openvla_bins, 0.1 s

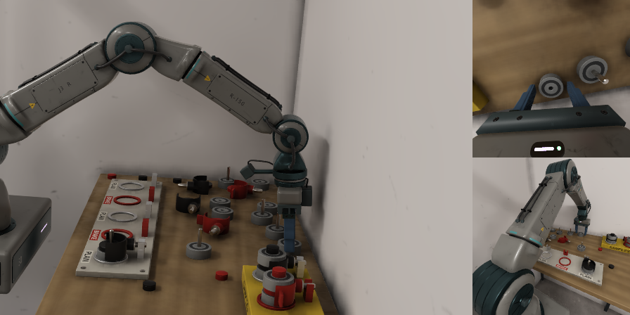R 111 170 1485, 2 97 24, 9 -24 97, 64. Camera 543, 8 -97 -24

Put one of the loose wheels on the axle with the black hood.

128 128 128 128 128 128 147
